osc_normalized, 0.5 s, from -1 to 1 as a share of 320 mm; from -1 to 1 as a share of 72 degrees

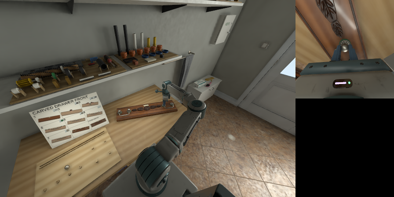R 407 -511 59, 0 1 -100, 67 -74 -1, 23. Base. Camera -14 94 766, 55 -50 -67, -67 -74 0

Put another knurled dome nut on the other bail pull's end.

[0.000, 0.000, -0.001, 0.002, 0.003, -0.800, 0.81, 0.000, 0.000, 0.000]
